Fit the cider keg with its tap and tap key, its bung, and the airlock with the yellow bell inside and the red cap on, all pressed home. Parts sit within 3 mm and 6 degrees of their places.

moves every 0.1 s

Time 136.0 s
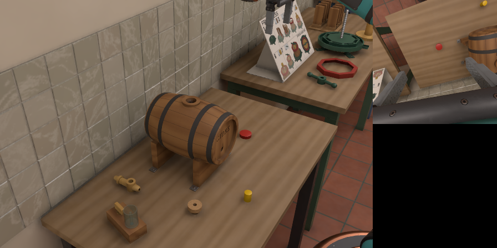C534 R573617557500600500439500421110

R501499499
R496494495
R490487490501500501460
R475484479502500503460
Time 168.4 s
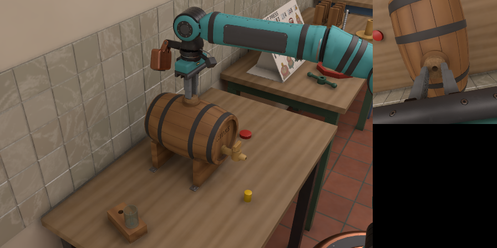C534 R503661525500600500445500417024

R500510500
R500513501
R499517501
R499519501
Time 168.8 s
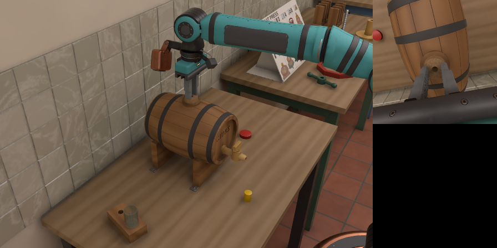C534 R503661525499600500445500417024

hold
hold
hold
R499507501
R498497499
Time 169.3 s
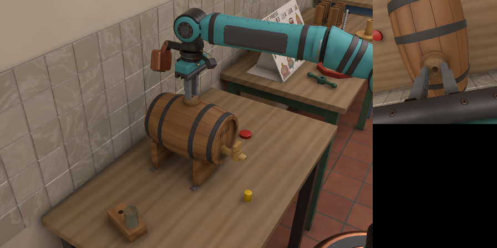C534 R503661525500600500445500417024

R493489491
R487483478500500501533
R479483458
R472491442
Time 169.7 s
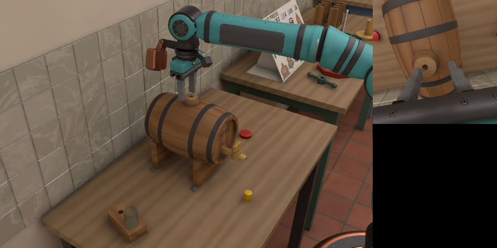C534 R499658520500600500445500417057

R465503431
R464513427
R466521427500500501500
R469528428
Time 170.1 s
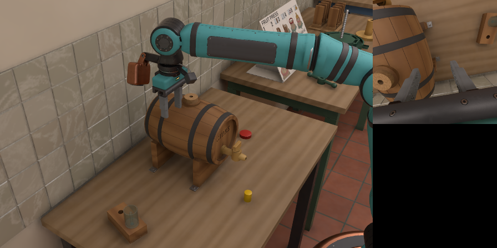C534 R487661497500600500445500417057

R471534431500500501500
R472540433
R473544435
R473547436
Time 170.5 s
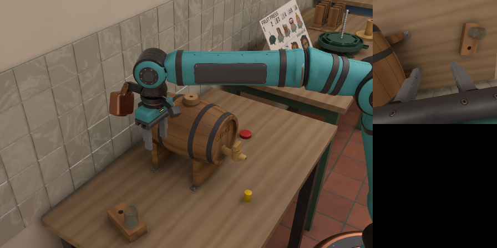C534 R477674474500600501445500417057

R472547438
R470548440499500500500
R470547446
R472545453
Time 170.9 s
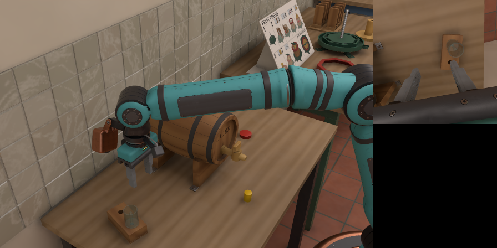C534 R467690454500600501445500417057

R479538466
R487530478
R495518489
R499508496
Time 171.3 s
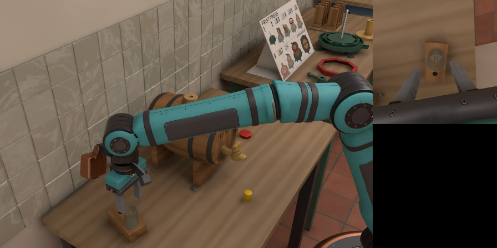C534 R461702445500600500445500417057

hold
R501499500
hold
hold
R501506500
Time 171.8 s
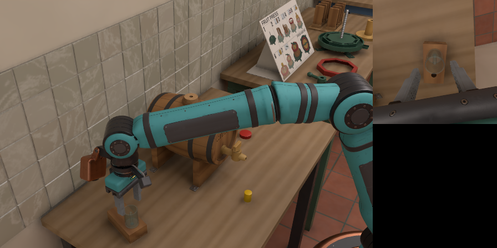C534 R461702445500600500445500417057

R501514500
R501522500
R501525500
R502522500
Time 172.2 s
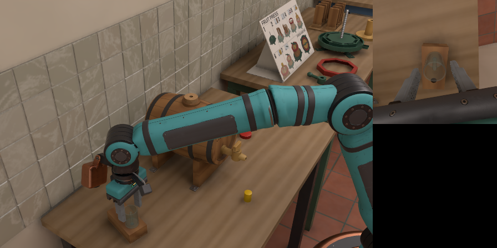C534 R461709445500600500445500417057

R501517500500500500500
hold
R501503500
hold
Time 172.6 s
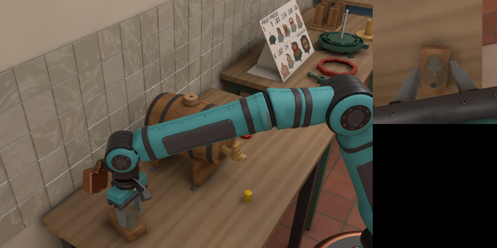C534 R461713445500600500445500417057

R502498500500500500460
R501498500500500500460
R501498500500500500460
R501499500500500500462
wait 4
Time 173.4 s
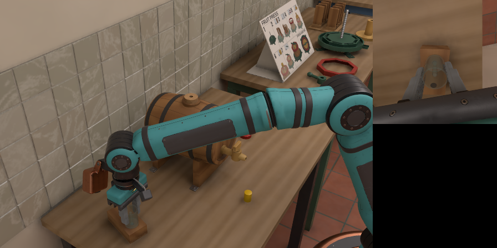C534 R461713445500600500445500417038

R501488500
R502477501
R505464505
R510458512
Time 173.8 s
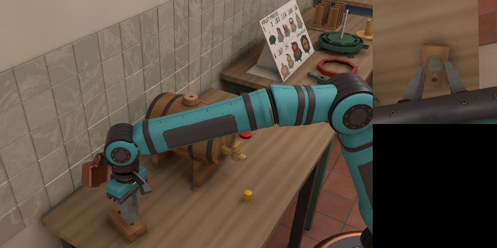C534 R461706445500600500445500417038

R517451525
R525446537
R531443547
R534442551
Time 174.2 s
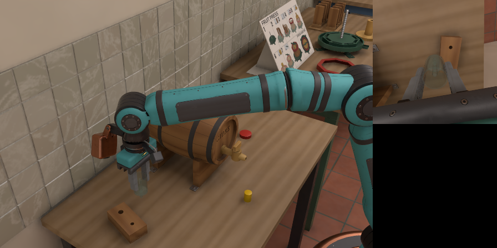C534 R469689457500600500445500417038

R533442553
R532441553
R531441553
R530441554
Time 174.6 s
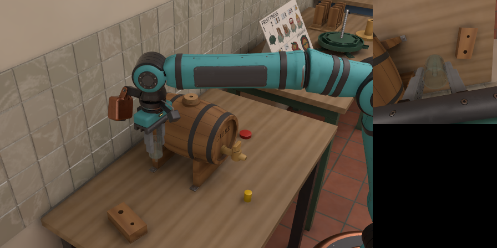C534 R479670475500600500445500417038

R529442555
R528442556
R528445557
R528448560
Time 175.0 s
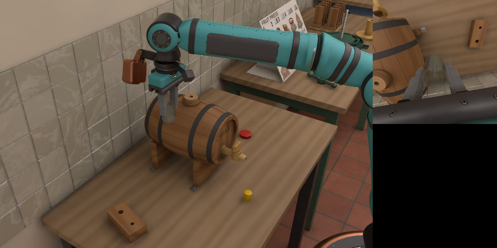C534 R488652493500600500445500417038

R530456564
R532465568
R532480567
R530494561
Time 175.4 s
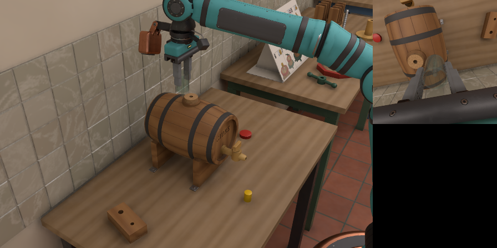C534 R498641515500600499445499417038

R524507546
R517515530
R509513515
hold
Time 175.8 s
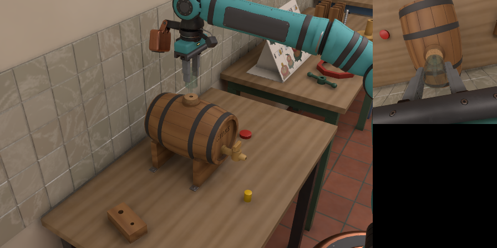C534 R503645525500600500445500417038

hold
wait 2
R501502500
R501505500
R501510500
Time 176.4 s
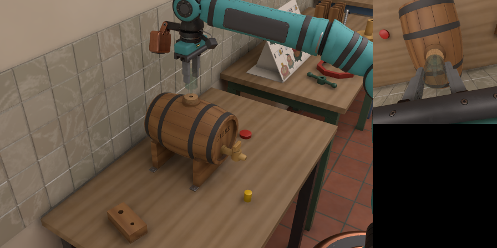C534 R503647525500600500445500417038

R502512500
R502514500
R501515500
R501515500
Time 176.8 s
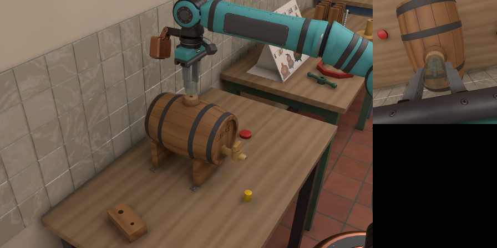C534 R503651525500600500445500417038

R501515500
R501515500
R501514500
R500513500
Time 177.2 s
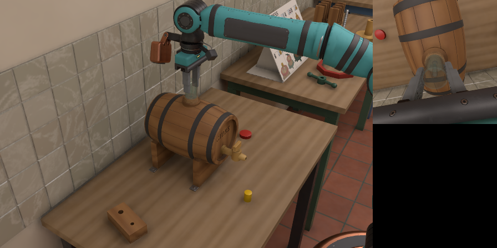C534 R503655525499600500445500417038

hold
hold
hold
R501507500
R501502500
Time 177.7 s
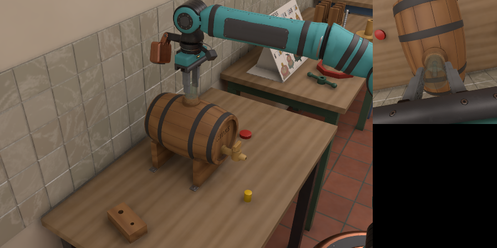C534 R503655525500600500445500417038

R501499500
R501496500
hold
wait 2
R501497500500500501515
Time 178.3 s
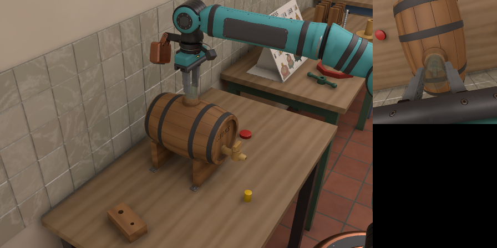C534 R503655525500600500445500417038

R501498500
hold
hold
hold
hold
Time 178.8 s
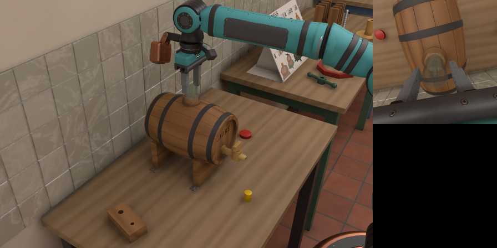C534 R503655525500600500445500417053

R502488500
R503476499
R507465493500499500500
R513463484500497500488
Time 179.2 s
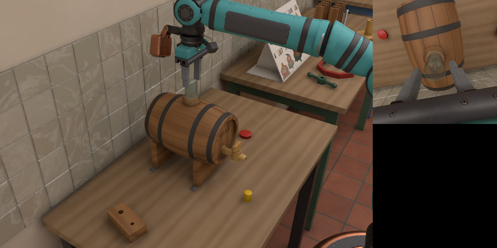C534 R504648524500600500445500416053

R524471468500494500500
R532484453500491500500
R538504443500488500500
R538520440500486500500
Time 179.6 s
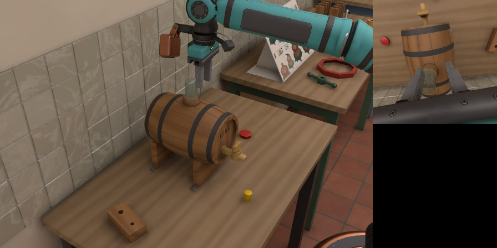C534 R514644509500600500454500411041

R537535444500484500500
R535545448500482500500
R534553455500481500500
R533558460499481500500
